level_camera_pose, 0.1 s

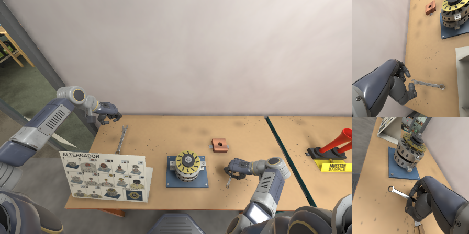R 291 768 239, -8 99 -7, -84 -3 54, 1, tips 18 34 107, 19 55 108, 6 45 62, -10 43 56, -22 42 50. L -329 565 436, -25 97 -1, -79 -21 -58, 8, tips 18 -31 106, 18 -64 108, 6 -44 74, -10 -41 66, -22 -39 60. Base. Head 0 50. Camera 838, 0 77 64, 100 0 0
R573692310492599493416497554001t500500500i500500500m500500500r500500500l500500500 L418641359475597499421479442008t500500500i500500500m500500500r500500500l500500500 B500500500 E500500

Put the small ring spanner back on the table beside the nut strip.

R573698309492599493416497554000t501507496i501495498
